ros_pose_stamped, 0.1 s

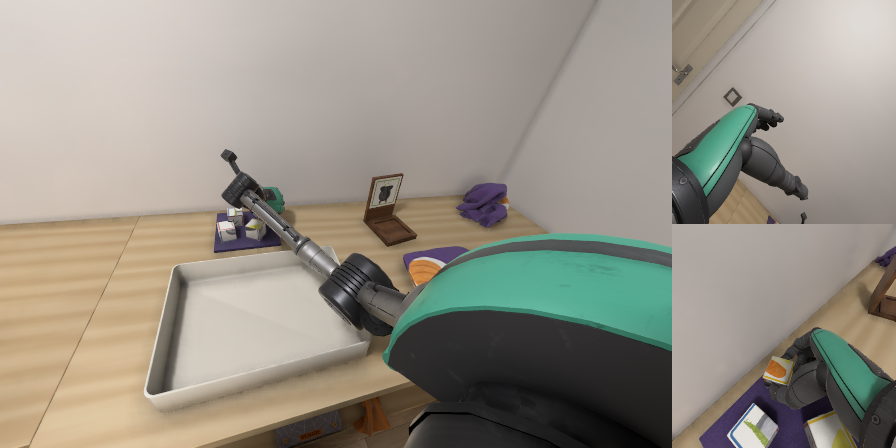R 696 -440 841, 57 -8 -82, -14 -99 0, 21, tips 15 21 124, 15 72 125, 7 43 73, -10 40 65, -21 39 59. L 555 212 1337, 27 -96 3, -94 -28 -19, 96, tips 15 12 123, 21 -106 124, 4 -106 125, -13 -107 122, -28 -104 102. Base. Head -48 31. Camera 127 -67 1287, 49 -64 -59, -74 -66 11
right_pose: {position: {x: 0.6959, y: -0.4399, z: 0.8414}, orientation: {x: 0.951, y: -0.065, z: 0.303, w: 0.022}}
right_gripper: {position: 0.0213}
right_thumb: {thumb_x: 0.0153, thumb_y: 0.0212, thumb_z: 0.1243}
right_index: {index_x: 0.0154, index_y: 0.0718, index_z: 0.1252}
right_middle: {middle_x: 0.0065, middle_y: 0.0433, middle_z: 0.0734}
right_ring: {ring_x: -0.0098, ring_y: 0.0402, ring_z: 0.0655}
right_little: {little_x: -0.0209, little_y: 0.0390, little_z: 0.0593}
left_pose: {position: {x: 0.5547, y: 0.2124, z: 1.3372}, orientation: {x: 0.514, y: -0.470, z: 0.611, w: 0.376}}
left_gripper: {position: 0.0960}
left_thumb: {thumb_x: 0.0151, thumb_y: 0.0120, thumb_z: 0.1231}
left_index: {index_x: 0.0211, index_y: -0.1056, index_z: 0.1242}
left_middle: {middle_x: 0.0040, middle_y: -0.1062, middle_z: 0.1253}
left_ring: {ring_x: -0.0126, ring_y: -0.1069, ring_z: 0.1215}
left_little: {little_x: -0.0281, little_y: -0.1044, little_z: 0.1022}
base: {forward: 0.0000, left: 0.0000, turn_left: 0.000}
head: {pan: -0.843, tilt: 0.535}

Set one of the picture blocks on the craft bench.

right_pose: {position: {x: 0.6879, y: -0.4462, z: 0.8430}, orientation: {x: 0.949, y: -0.086, z: 0.302, w: 0.029}}
right_gripper: {position: 0.0056}
right_thumb: {thumb_x: 0.0163, thumb_y: 0.0382, thumb_z: 0.1203}
right_index: {index_x: 0.0174, index_y: 0.0558, index_z: 0.1212}
right_middle: {middle_x: 0.0065, middle_y: 0.0433, middle_z: 0.0704}
right_ring: {ring_x: -0.0098, ring_y: 0.0401, ring_z: 0.0626}
right_little: {little_x: -0.0199, little_y: 0.0389, little_z: 0.0563}
left_pose: {position: {x: 0.5546, y: 0.2124, z: 1.3372}, orientation: {x: 0.514, y: -0.470, z: 0.611, w: 0.376}}
base: {forward: -0.0001, left: 0.0003, turn_left: 0.000}
